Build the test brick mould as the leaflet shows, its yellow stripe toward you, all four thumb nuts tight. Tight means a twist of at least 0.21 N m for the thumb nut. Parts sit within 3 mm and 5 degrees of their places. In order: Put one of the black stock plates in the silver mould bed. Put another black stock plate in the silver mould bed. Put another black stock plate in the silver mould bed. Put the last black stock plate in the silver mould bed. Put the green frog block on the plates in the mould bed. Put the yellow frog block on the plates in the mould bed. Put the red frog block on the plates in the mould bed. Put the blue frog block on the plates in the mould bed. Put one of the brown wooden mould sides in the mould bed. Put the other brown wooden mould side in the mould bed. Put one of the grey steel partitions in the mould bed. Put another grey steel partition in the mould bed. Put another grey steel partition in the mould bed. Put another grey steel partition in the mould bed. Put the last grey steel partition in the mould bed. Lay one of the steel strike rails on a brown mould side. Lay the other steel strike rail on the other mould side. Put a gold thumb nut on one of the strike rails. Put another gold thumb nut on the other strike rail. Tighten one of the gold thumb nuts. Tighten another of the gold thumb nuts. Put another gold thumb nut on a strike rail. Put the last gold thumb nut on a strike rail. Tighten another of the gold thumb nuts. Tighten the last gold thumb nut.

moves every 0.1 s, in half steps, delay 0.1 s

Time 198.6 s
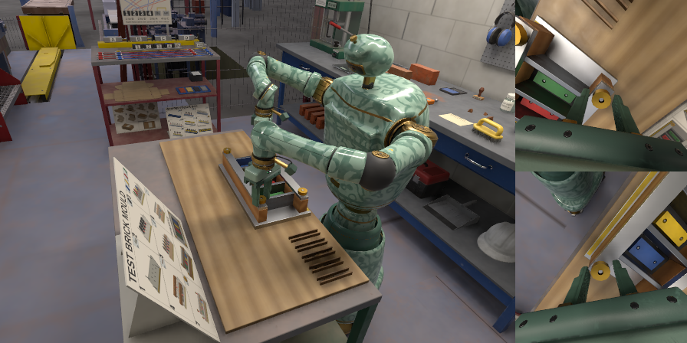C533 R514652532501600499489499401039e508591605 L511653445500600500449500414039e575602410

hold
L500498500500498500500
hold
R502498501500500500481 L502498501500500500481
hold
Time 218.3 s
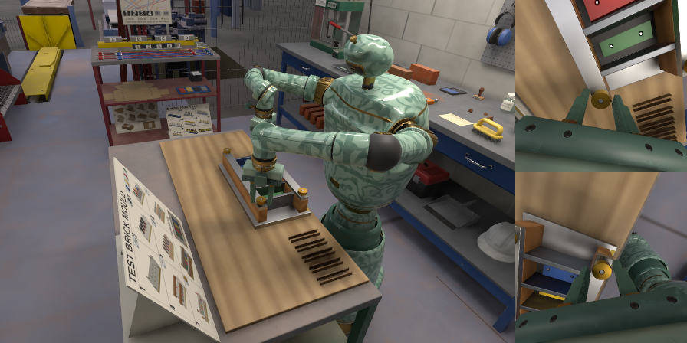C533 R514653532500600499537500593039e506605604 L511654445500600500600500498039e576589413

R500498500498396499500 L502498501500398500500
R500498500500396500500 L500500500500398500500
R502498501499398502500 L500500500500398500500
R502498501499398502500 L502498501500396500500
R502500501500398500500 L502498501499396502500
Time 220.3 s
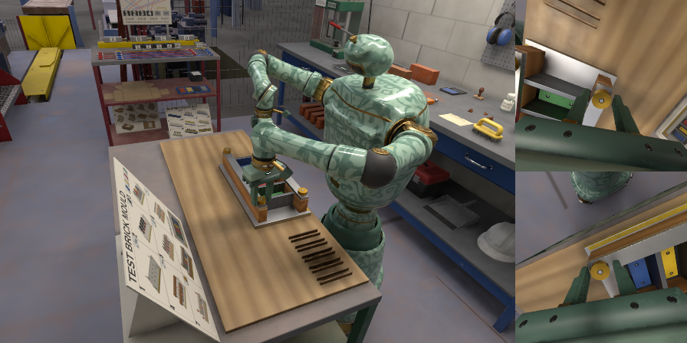C533 R514653532501600499540499408039e509589604 L511654445500600500428500431039e575600410

R500498500500442500500 L500500500500440500500
R500498500500478500500 L501498503500480500500
L502500501
L502500501500500500500
R502500501500502500481 L502500501500500500481
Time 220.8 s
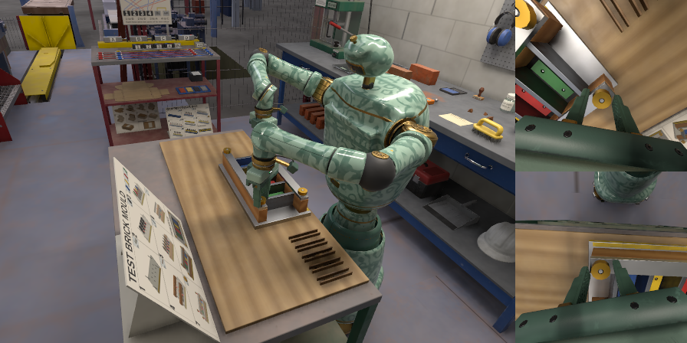C533 R514653532501600499563499422039e509588604 L511654445500600500449500414039e575601410

L502498501
hold
L502498501
R502498501500508500500 L502498501500508500500
R502498501500544500500 L502498501500546500500
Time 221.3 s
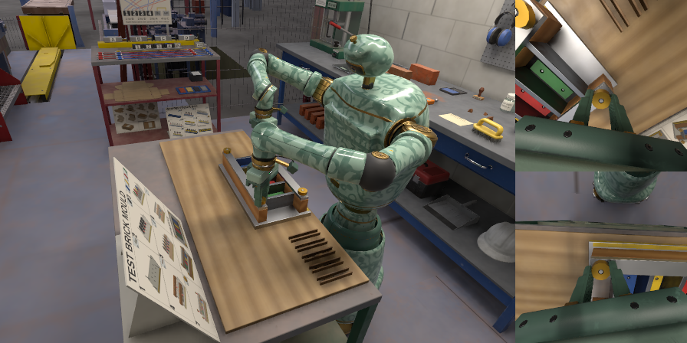C533 R514653532501600499560499420027e509588604 L511654445500600500447500415027e575601410

R503498499500584500490 L502498501501588498490
R503498499500602500500 L502498501501608498500
R503498499500606500500e497506501 L502498501501610498500
R503498499500604500500 L502498501501610498500
R503498499501604498500 L502498501501610498500
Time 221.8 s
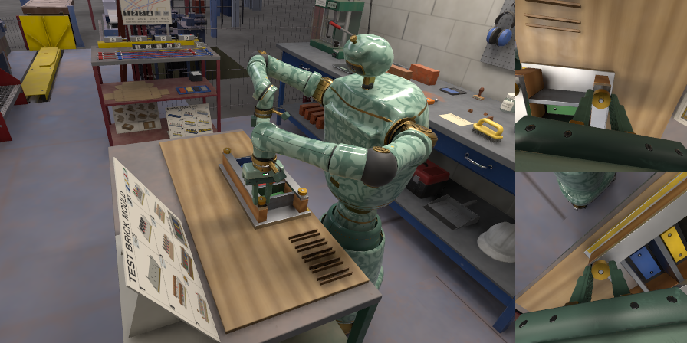C533 R514653533500600499475499403027e508591605 L511654445500600500400500494027e576597411

R504498497501606498500 L502498501501610498500
R504498497501608498500 L500498500501612498500
R502498496501604498500 L500498500501610498500
R502498496501604498500 L500498500501608498500
R502498496500608500500 L500498500501612498500
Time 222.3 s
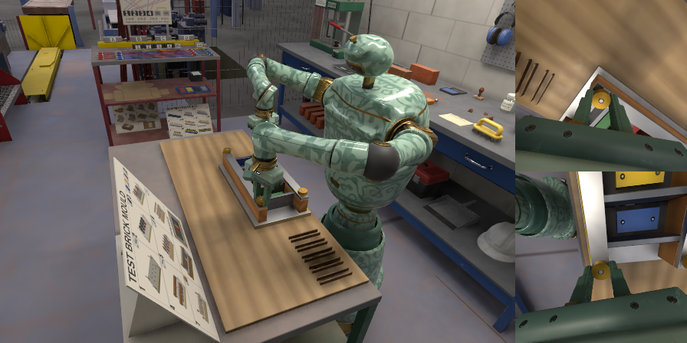C533 R514653533500600500405500468027e508594605 L511654445500600500444500583027e576594411

R502498496500606500500e497508496 L500498500500612500500
R502500496498604499500 L499498502500610500500
R500500496498604499500 L499498502500608500500
R500500496500608500500 L499498502500612500500
R500500496500606500500 L499498502501612498500
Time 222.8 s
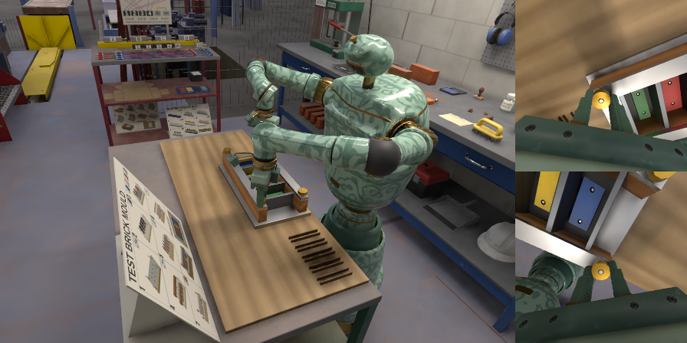C533 R515653533500600500422500562027e507598605 L511654445500600500544500590027e576591412

R500500496498606499500 L499498502501612498500
R499500497500608500500 L501498503500610500500
R499500497500606500500 L501498503500610500500
R499500497500604500500 L501498503501610498500
R499500497500606500500e497514501 L501498503501612498500
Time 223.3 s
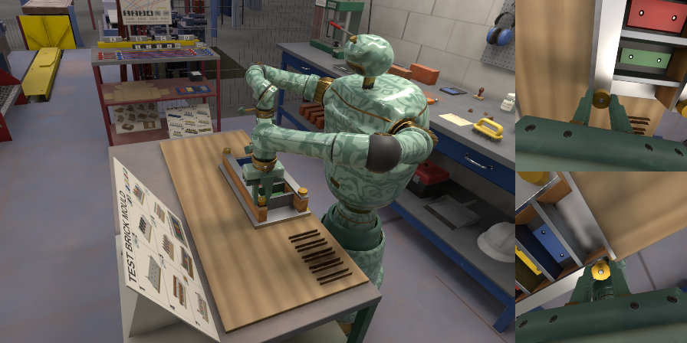C533 R515653532500600499510500599027e506603605 L511654445500600500600500507027e576589413

R499500497500606500500 L501498503501610498500
R498500499500606500500 L501498503501610498500
R498500499500606500500 L501498503501610498500
R500500500500608500500 L503498504501612498500
R500500500500600500500 L504498502499604497500
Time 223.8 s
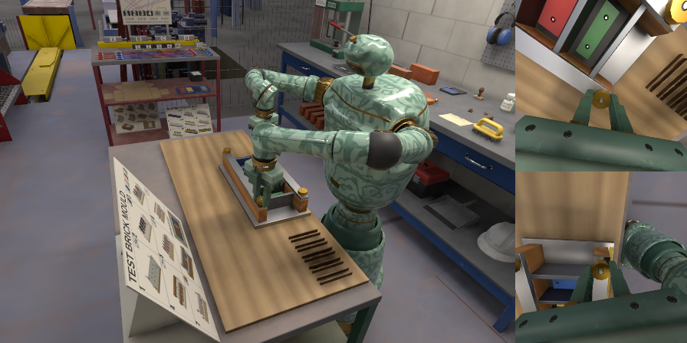C533 R514653532500600499589500546027e505608604 L511654445499600500556500417027e576587413

R500500500500564500500 L504498502499566497500
hold
L502498501500508500500
hold
R500500500500504500500 L502498501500504500514
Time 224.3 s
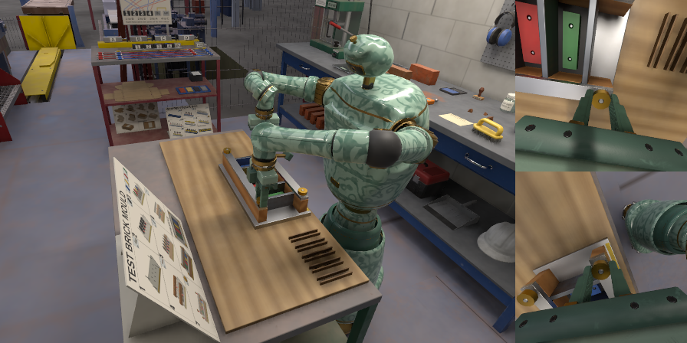C533 R514653532500600499598500521028e505610604 L511654445500600500532500405027e576587414

L502498501500504500512
hold
hold
L500500500500494500500
L500498500500456500500
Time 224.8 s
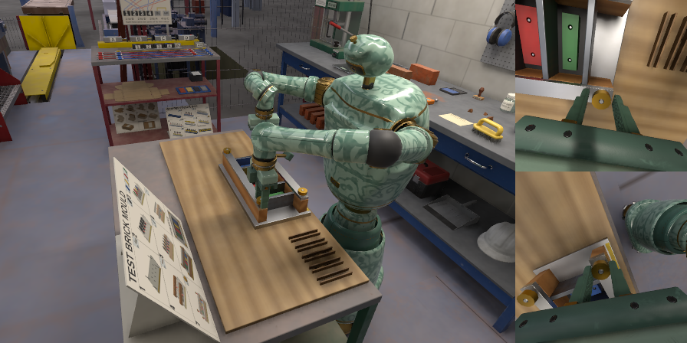C533 R514653532500600499598500521028e505610604 L511654445500600500532500405039e576587414

L500498500500418500500
L500500500500400500500
L502500501499396502500
L502498501499398502500
L502498501500396500500
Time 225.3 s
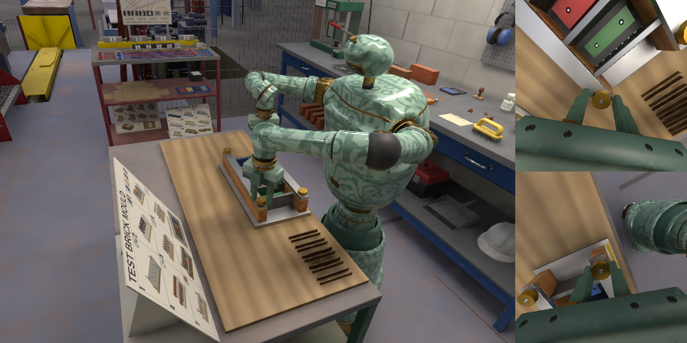C533 R514653532500600499598500521028e505610604 L511654445500600500594500465039e576588413

L500500500500396500500
L500500500500404500500
L500500500500440500500
hold
hold
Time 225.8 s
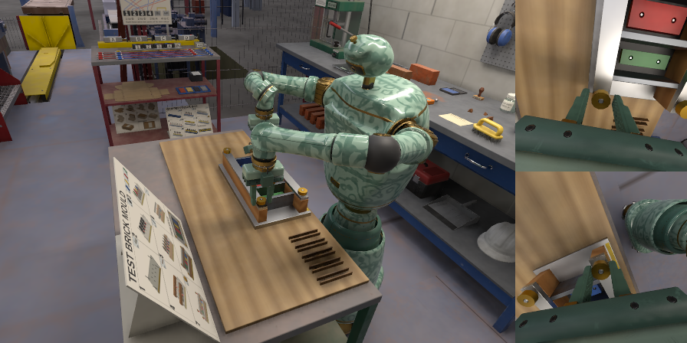C533 R514653532500600499598500520028e505610604 L511654445501600500595499531039e576590413

L502498501
L502498501500500500481
hold
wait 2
L502500501500508500500
L502500501500520500490
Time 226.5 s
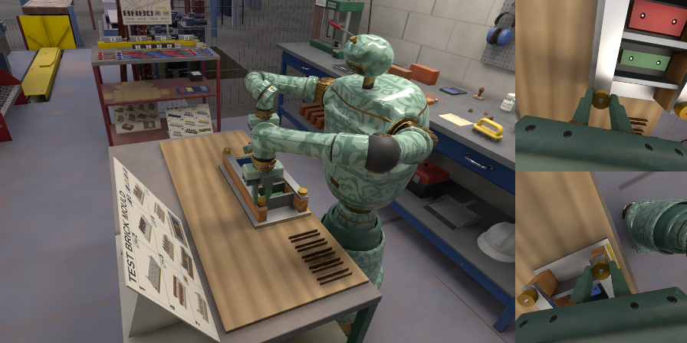C533 R514653532500600499598500520028e505610604 L511654445500600500595499530027e576590413

L502500501500528500500
L502500501500532500500
L502500501500526500500
L502500501500514500500
hold
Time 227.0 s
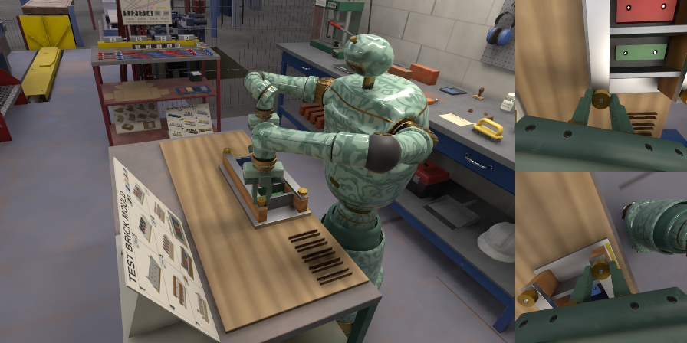C533 R514653532500600499598500520028e505610604 L511654445500600500599500511029e576589413

hold
R500500500500502500515 L502500501500504500514
R502500501500502500511 L502500501500504500510
hold
R502498501 L500498500500500500500
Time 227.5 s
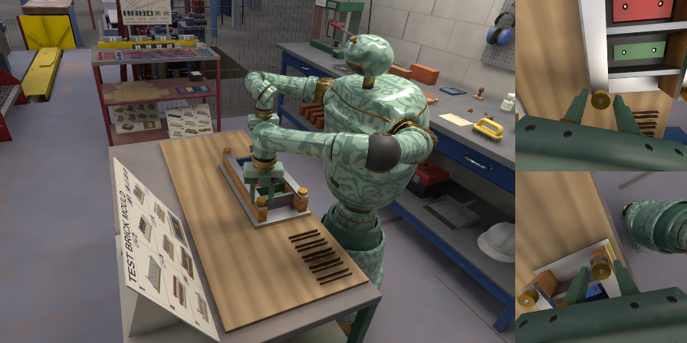C533 R514653532500600499598500520039e505610604 L511654445500600500600500509039e576589413

R500488500 L500490500
R500470500 L500476500
R500448509 L504458497
R497428523 L508440493
R491424545 L521432481
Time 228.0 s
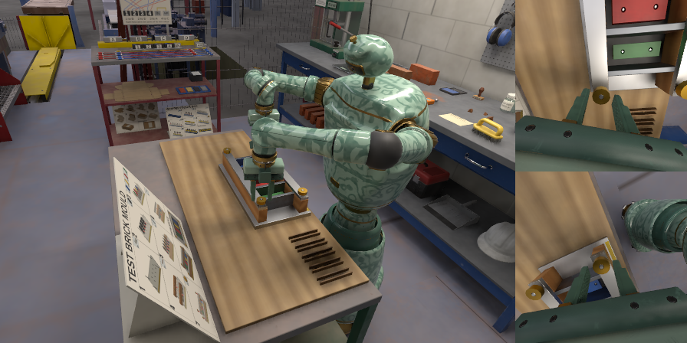C533 R514645534500600499598500520039e506604605 L512648445500600500600500509039e578585413

R484438566 L535436466
R485456569501502498540 L546450454501500498540
R489472557501502498540 L551464450501500498540
R493486535500500500530 L546476454500500500530
R497494514 L535484466
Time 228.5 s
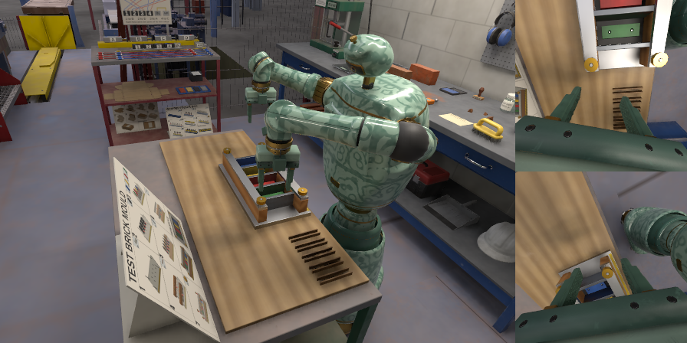C533 R510632549501600499598500519079e513599619 L522634434500600500600500509079e591579406

L521490481
L508496493
hold
hold
hold
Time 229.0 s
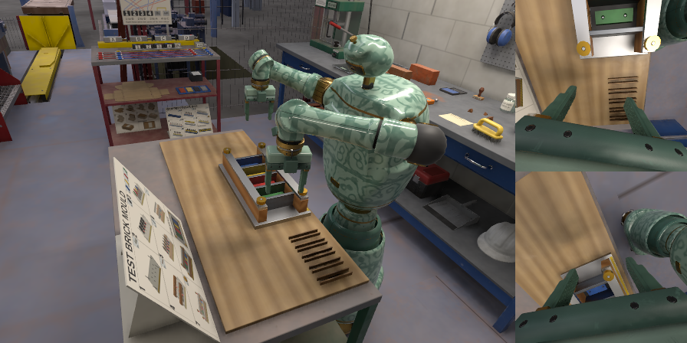C533 R510632550500600499598500519080e513598619 L526632431500600500600500509080e594579405

hold
hold
hold
R500500500
hold
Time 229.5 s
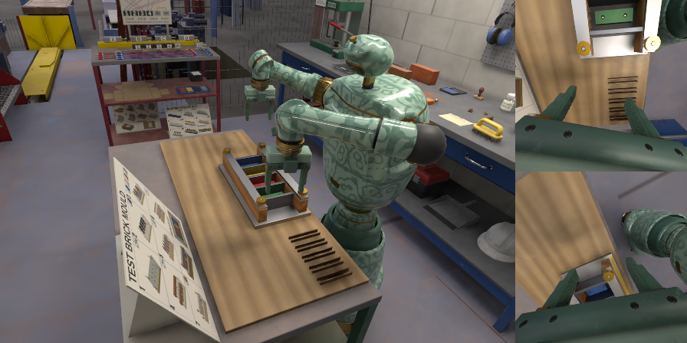C533 R510632549500600499598500519080e513598619 L526632431500600500600500509080e594579405

hold
hold
hold
hold
hold
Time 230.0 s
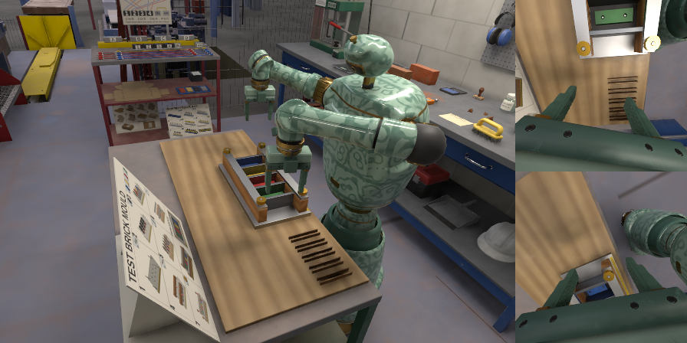C533 R510632549500600499598500519080e513598619 L526632431500600500600500509080e594579405

done
